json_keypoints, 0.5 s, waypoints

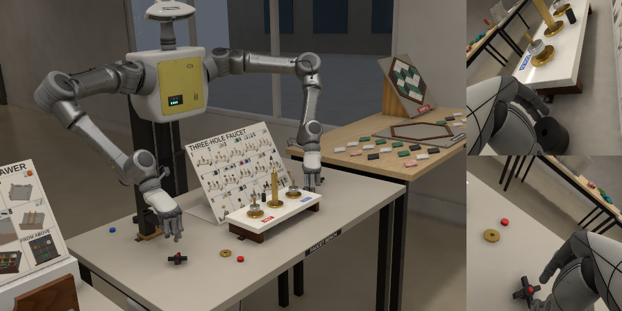R 620 -438 83, 0 0 -100, 100 1 0, 14, tips 15 28 133, 18 68 134, 7 47 78, -11 44 70. L 614 202 29, 0 0 -100, -67 74 0, 61, tips 12 -13 134, 25 -89 135, 7 -90 135, -11 -43 71. Base. Camera 1692 -1121 717, -72 63 -30, 67 74 -6
{"right": {"points": [620.5, -438.1, 202.7, 603.2, -438.5, 82.8, 636.9, -438.3, 82.7], "thumb": [14.9, 27.7, 133.2], "index": [17.7, 68.2, 133.7], "middle": [6.8, 47.0, 78.5], "ring": [-10.9, 43.6, 70.1]}, "left": {"points": [614.1, 201.8, 149.4, 587.0, 232.0, 29.5, 641.2, 172.3, 29.3], "thumb": [12.4, -12.6, 133.8], "index": [25.4, -89.5, 135.1], "middle": [6.7, -89.5, 135.4], "ring": [-10.7, -43.2, 71.4]}, "base": [0.0, 0.0, 0.000]}

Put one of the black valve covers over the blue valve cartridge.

{"right": {"points": [620.5, -438.1, 202.7, 598.7, -438.5, 82.8, 641.5, -438.3, 82.6], "thumb": [13.9, 23.7, 134.2], "index": [15.7, 77.2, 135.7], "middle": [6.6, 47.0, 80.2], "ring": [-10.9, 43.6, 72.0]}, "left": {"points": [614.2, 202.1, 149.4, 592.7, 225.9, 29.4, 635.6, 178.6, 29.3], "thumb": [13.9, -20.1, 133.8], "index": [25.4, -79.6, 135.2], "middle": [6.6, -79.7, 135.4], "ring": [-10.7, -43.0, 71.8]}}
